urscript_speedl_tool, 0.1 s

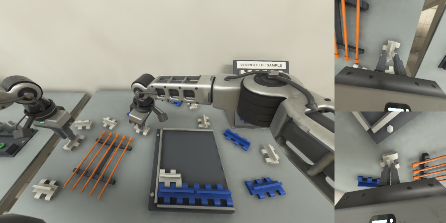R -107 419 337, -20 98 8, -36 0 -93, 5. L -370 400 272, 0 100 0, -98 0 17, 21. Base. Head 10 45. Camera 452, 0 71 71, 100 0 0

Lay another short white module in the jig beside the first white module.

speedl(in_tool([0.068, 0.044, -0.146, -0.03, 0.00, -0.17]), a=5) # right
rq_move(255) # right
speedl(in_tool([0.000, 0.000, 0.000, 0.00, 0.00, 0.00]), a=5) # left
rq_move(207) # left
set_base([0.000, 0.000, 0.00])
set_head([0.00, 0.00])
